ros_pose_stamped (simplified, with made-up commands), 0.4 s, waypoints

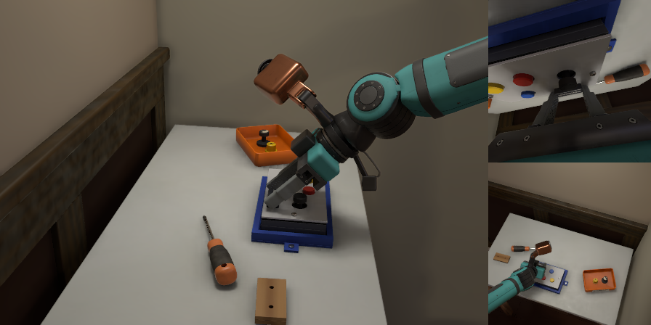R 742 7 59, 66 20 -72, -28 96 0, 46. Camera 498 747 470, 34 -84 -42, -92 -39 3
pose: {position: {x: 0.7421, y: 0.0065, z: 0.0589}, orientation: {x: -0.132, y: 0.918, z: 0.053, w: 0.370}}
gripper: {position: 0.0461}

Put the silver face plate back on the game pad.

pose: {position: {x: 0.7421, y: 0.0065, z: 0.0569}, orientation: {x: -0.132, y: 0.919, z: 0.051, w: 0.368}}
gripper: {position: 0.0363}
